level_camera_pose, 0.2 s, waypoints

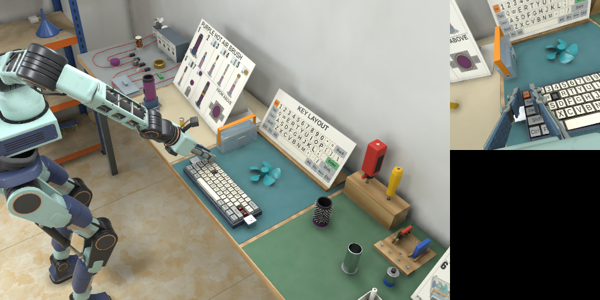R -57 1003 1148, 56 74 39, 56 1 -83, 24. Base. Camera 1838, 0 65 76, 100 0 0
R486751537556574539556501417024 B500500500

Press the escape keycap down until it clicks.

R486750537
